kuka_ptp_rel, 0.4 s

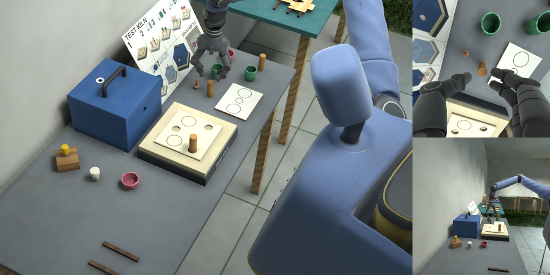R joints 127 45 -132 110 -68 19 -64, 724 -329 917, 0 1 -100, -83 -56 0, 38, tips 0 -31 176, 15 29 178, -15 29 178. Torso joints 570. Base. Camera -203 842 2164, 42 -54 -73, -75 -66 5

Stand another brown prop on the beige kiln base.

PTP_REL {A1 -0.42, A2 0.03, A3 0.00, A4 0.04, A5 0.23, A6 -0.38, A7 0.09}
GRIP(38.5)
